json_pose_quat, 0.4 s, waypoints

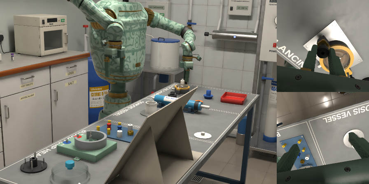R 308 -479 225, 0 0 -100, 0 100 0, 110. L 390 195 77, -1 -1 -100, 66 -76 0, 25. Base. Camera 1318 -1931 601, -50 83 -26, 85 52 3
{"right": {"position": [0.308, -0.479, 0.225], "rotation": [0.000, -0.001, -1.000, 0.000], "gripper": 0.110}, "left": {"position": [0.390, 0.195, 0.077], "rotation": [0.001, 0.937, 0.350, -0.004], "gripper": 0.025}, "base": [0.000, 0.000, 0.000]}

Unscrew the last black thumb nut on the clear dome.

{"left": {"position": [0.391, 0.194, 0.077], "rotation": [0.001, 0.722, 0.692, -0.004], "gripper": 0.036}}
